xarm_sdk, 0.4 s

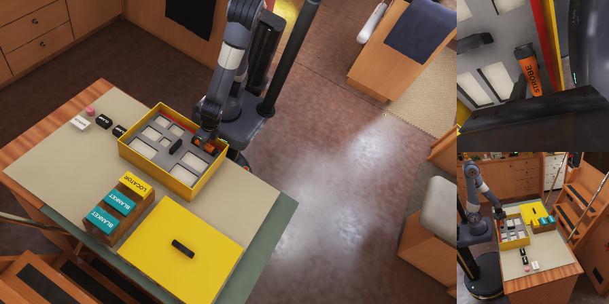R 265 41 106, -1 0 -100, -100 0 1, 27. Base. Camera 985 354 1191, -56 -16 -81, -52 83 19
arm.set_servo_cartesian([265.1, 41.5, 106.0, 179.6, 0.2, -89.8])
arm.set_gripper_position(210)
base.move(0.0, 0.0, 0.0)

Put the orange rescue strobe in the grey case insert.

arm.set_servo_cartesian([265.3, 41.4, 99.0, 179.6, 0.2, -89.8])
arm.set_gripper_position(161)
